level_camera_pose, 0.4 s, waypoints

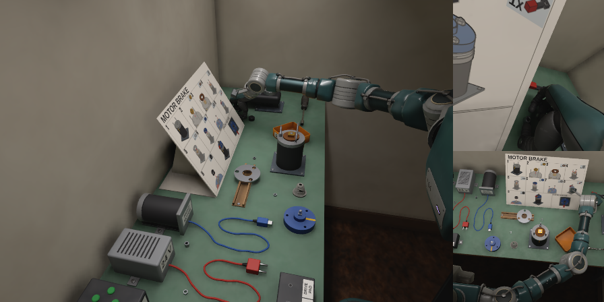R 22 677 1159, 0 100 0, -61 0 79, 11, tips 17 28 106, 18 66 108, 7 43 74, -10 40 66, -21 39 60. Base. Camera 682, -2 59 80, 100 4 0
R506669540500600500439500579011t500500500i500500500m500500500r500500500l500500500 B500500500

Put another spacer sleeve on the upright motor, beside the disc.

R506670540500600500439500579004t500505500i500495500r500500499
